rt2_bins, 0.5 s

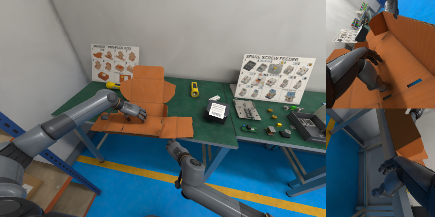R 464 -5 734, 52 -14 -84, 57 80 22, 59, tips 17 9 124, 27 85 125, 6 85 125, -16 83 121. L 578 246 820, 26 -1 -97, -10 99 -4, 71, tips 16 -2 123, 27 -90 124, 6 -90 124, -16 -90 121. Base. Head 9 43. Camera 129 12 1354, 72 12 -68, 16 -99 0

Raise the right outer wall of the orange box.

0 129 141 173 148 114 128 96 128 128 128 128 128 128 128 128 128 128 129 128 128 128 128 128 128 128 72 128 128 128 128 128 128 128 128 128 128 128 128 128 128 128 128 128
